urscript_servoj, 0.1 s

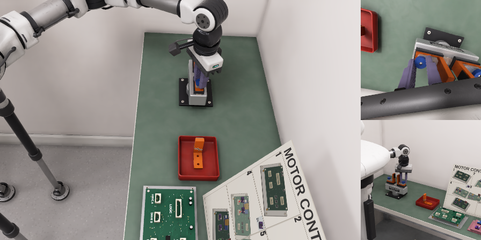R joints -56 93 81 91 87 99 118, 780 104 123, 0 0 -100, -46 89 0, 21. Torso joints 633. Base. Camera 682 -535 781, 5 60 -80, 100 0 6
servoj([-0.9815, 1.6259, 1.4155, 1.5858, 1.5145, 1.7273, 2.0516])
rq_move(207)
set_torso([0.633])
set_base([0.000, 0.000, 0.0000])

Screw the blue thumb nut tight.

servoj([-0.9815, 1.6271, 1.4169, 1.5855, 1.5134, 1.7261, 2.0345])
rq_move(227)
